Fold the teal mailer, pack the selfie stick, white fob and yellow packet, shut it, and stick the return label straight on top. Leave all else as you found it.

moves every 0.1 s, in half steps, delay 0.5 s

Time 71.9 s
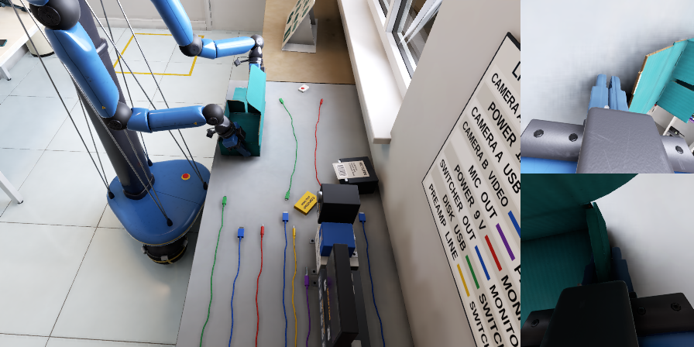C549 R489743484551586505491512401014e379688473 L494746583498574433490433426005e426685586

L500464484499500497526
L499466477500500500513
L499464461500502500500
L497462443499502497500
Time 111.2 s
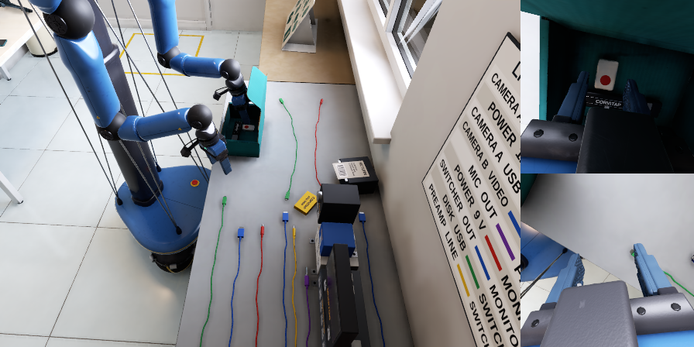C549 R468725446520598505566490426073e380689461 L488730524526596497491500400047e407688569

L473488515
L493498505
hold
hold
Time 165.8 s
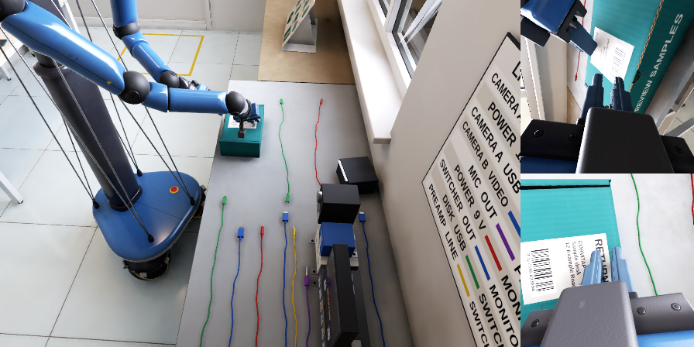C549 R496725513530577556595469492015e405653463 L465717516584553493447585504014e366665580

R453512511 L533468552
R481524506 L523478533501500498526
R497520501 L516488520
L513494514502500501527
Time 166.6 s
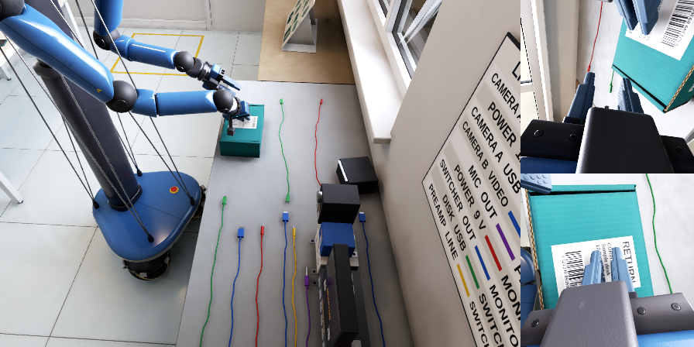C549 R486725516530577556595469492015e394661463 L478707535585552493448585504039e353664562

R466482504
R441496504 L500498500
R452514504
R480524503
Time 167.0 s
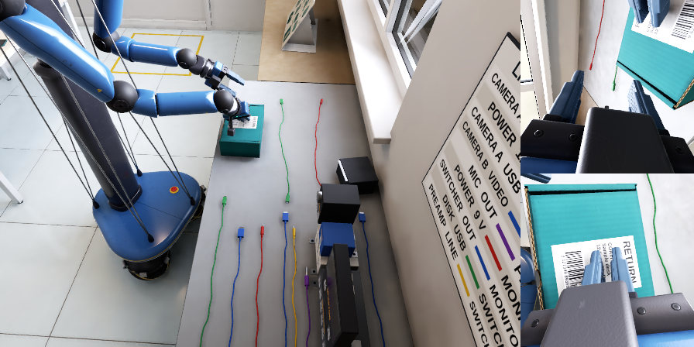C549 R486725516530577556595469492015e394661463 L480705537585553493447585504060e353665559

R497520501
hold
hold
hold
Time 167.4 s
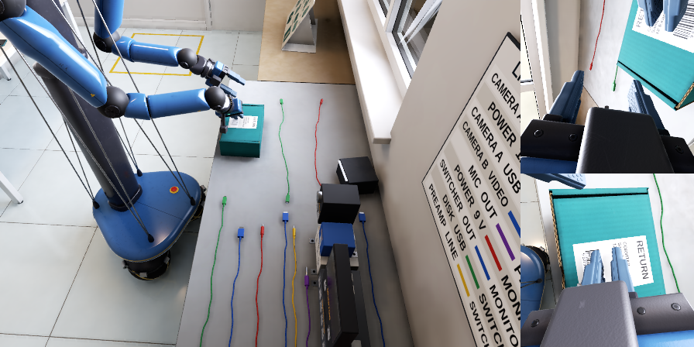C549 R478723516530577556595469492015e386665461 L480705537585553493447585504060e353665558

hold
R501490498 L500496500500500500504
R501472498 L500490500500500500509
R503458490 L500486500
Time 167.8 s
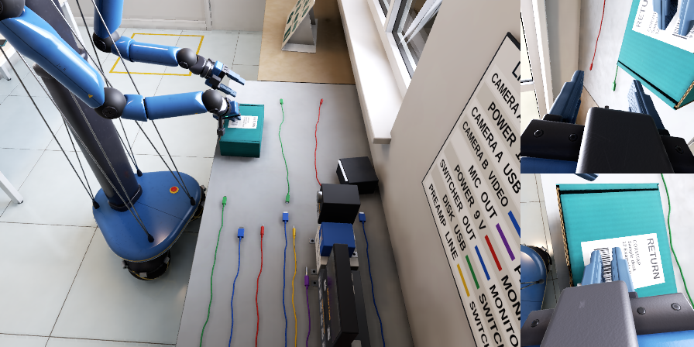C549 R477726517530577556595469492015e384666461 L480705537585553493447585504060e353665558

R503452479500500500522 L500482500500500500508
R501454464 L500478500
R499458452500500500540 L500478500500500500506
R499460447500500500540 L500478500
R499462447500500500540 L500476500500500500506
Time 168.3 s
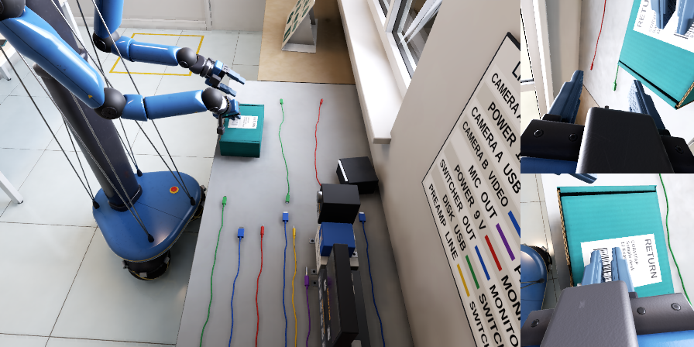C549 R477722516530577556595469492015e383667461 L480704537585553493447585504069e353665558

R499462447500500500540 L500480500
R498462449500500500540 L500482500
R499468456500500500536 L500486500
R499476468 L500490500
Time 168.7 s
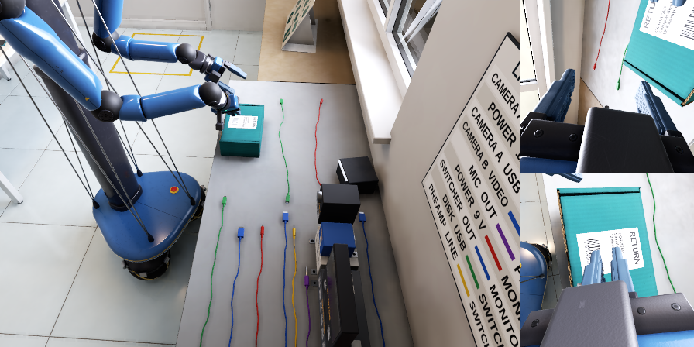C549 R477713509530577556595469492015e382667458 L480700537585553493447585504082e353665558

R501488482 L500494500
L500498500500500500503
hold
hold
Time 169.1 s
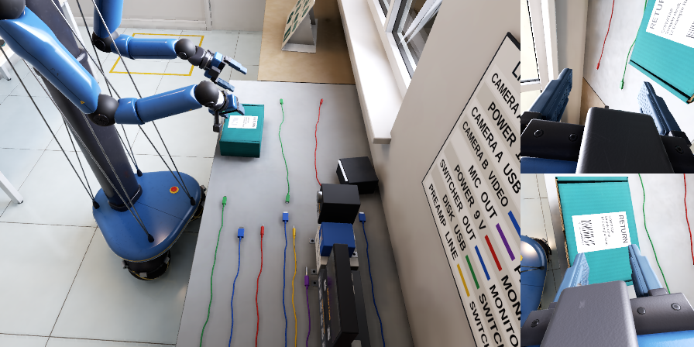C549 R477704497530577556595469492055e380668455 L480696537585553493447585504088e353665558

hold
hold
hold
hold
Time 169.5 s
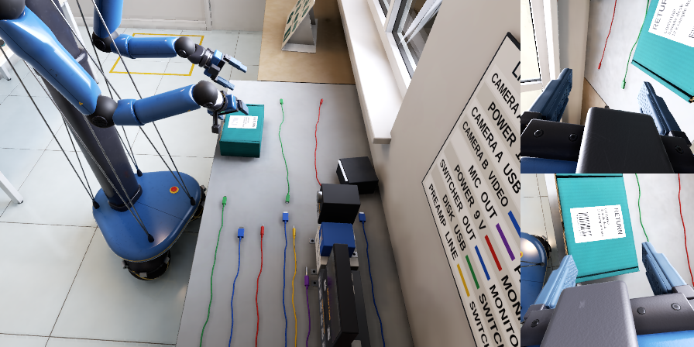C549 R477701493530577556595469492091e380668453 L480694537585553493447585504088e353665558

hold
hold
hold
hold
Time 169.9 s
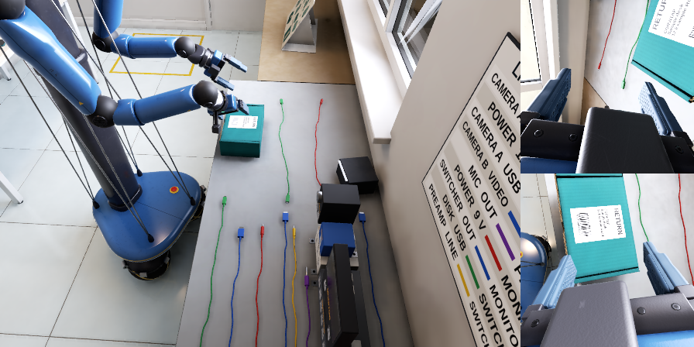C549 R477701493530577556595469492091e380668453 L480694537585553493447585504091e353665558

hold
hold
hold
hold
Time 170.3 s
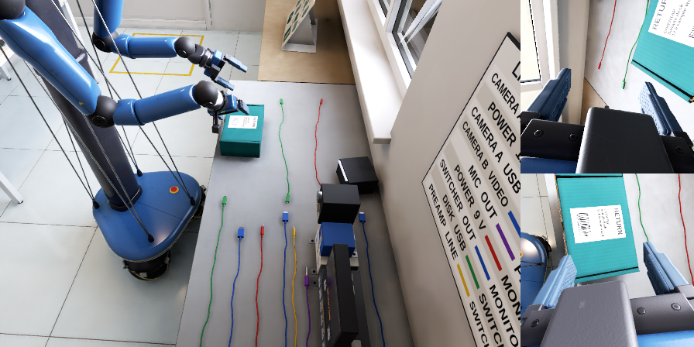C549 R477701493530577556595469492091e380668453 L480694537585553493447585504091e353665558

done
